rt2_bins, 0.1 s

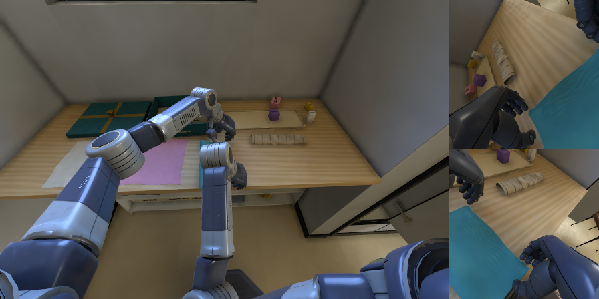R 446 -28 878, 12 34 -93, 32 -90 -28, 38, tips 15 20 124, 21 74 126, 4 73 125, -12 74 121, -28 76 109. L 656 -17 890, 26 26 -93, -6 97 25, 38, tips 15 -20 124, 21 -73 125, 4 -74 125, -13 -74 122, -28 -76 109. Base. Camera 113 -3 1414, 67 -4 -74, -5 -100 0

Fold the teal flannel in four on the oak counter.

0 128 127 133 125 127 128 154 128 128 128 128 128 128 128 128 128 128 128 128 128 128 128 128 127 132 126 127 128 153 128 128 128 128 128 128 128 128 128 128 128 128 128 128 128 128 128 128
